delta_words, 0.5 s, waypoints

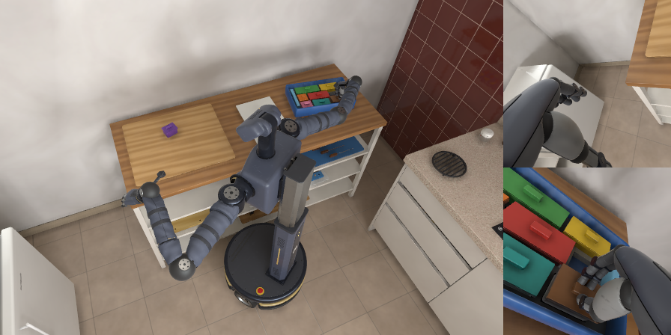R 560 1491 1705, -2 100 1, -18 -1 98, 10, tips 13 35 123, 23 60 124, 6 61 124, -10 43 55, -22 42 51. L -462 1330 810, 0 100 0, 91 0 -41, 96, tips 15 12 123, 21 -106 124, 4 -106 125, -13 -107 122, -28 -104 102. Base. Camera 1572, 1 79 61, 100 -1 0

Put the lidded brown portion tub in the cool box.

R down 17 tipaway 0 close 10t502524490i498487495m500488494r500499501l500500500 L near 1 B500500500
